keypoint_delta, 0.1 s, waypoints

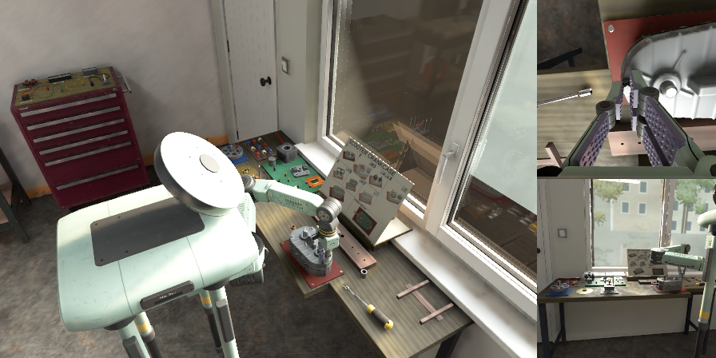R 169 1110 959, 0 100 0, -36 0 93, 7. Base. Camera 1209, -3 60 80, 100 4 0

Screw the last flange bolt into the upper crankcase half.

R500501500493500494507500507 B500500500
